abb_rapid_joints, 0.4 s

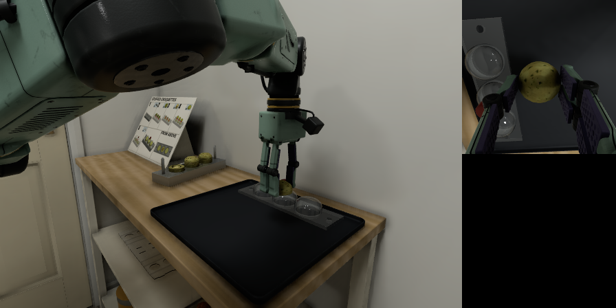R joints 72 109 -86 102 -71 90 123, 689 -160 100, 0 -1 -100, -100 4 0, 51. Torso joints 618. Base. Camera 298 -487 281, 60 76 -23, 78 -62 0
MoveAbsJ [72.5,109.3,-86.2,102.3,-70.6,89.5,122.6], vmax, fine, tool0;
g_MoveTo 50.5;
Set_torso [617.6];
Set_base [0.0,0.0,0.0];

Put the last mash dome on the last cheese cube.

MoveAbsJ [63.8,109.6,-83.3,108.3,-69.5,90.2,120.4], vmax, fine, tool0;
g_MoveTo 49.7;
